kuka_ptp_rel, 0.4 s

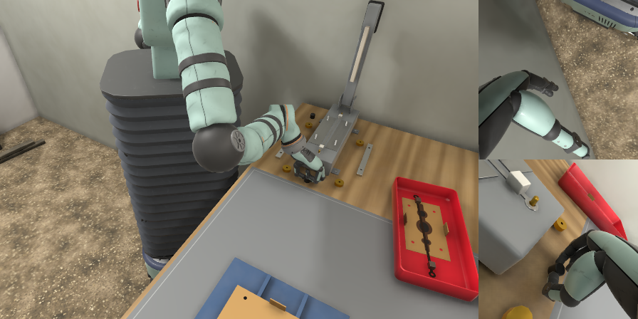R joints 3 53 -46 118 25 -96 128, 315 -313 763, 0 0 -100, 78 -63 0, 6, tips 15 25 90, 15 50 91, 5 37 59. L joints -29 10 0 51 0 -31 0, -103 383 500, -68 30 -67, -70 0 71, 81, tips 13 10 103, 18 -89 104, 3 -89 105. Torso joints 310. Base. Camera -2 -906 1366, 15 75 -64, 98 -17 3

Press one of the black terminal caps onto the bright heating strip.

R: PTP_REL {A1 0.17, A2 2.43, A3 6.46, A4 10.88, A5 11.44, A6 -12.61, A7 1.20}
R: GRIP(0.0)
R: SET_thumb({thumb_x 0.1, thumb_y 1.7, thumb_z -0.7})
R: SET_index({index_x 0.1, index_y -1.6, index_z -0.5})
R: SET_middle({middle_x 0.1, middle_y 0.1, middle_z -3.1})
L: PTP_REL {A1 -0.02, A2 0.00, A3 0.00, A4 0.07, A5 0.04, A6 -0.05, A7 -0.01}
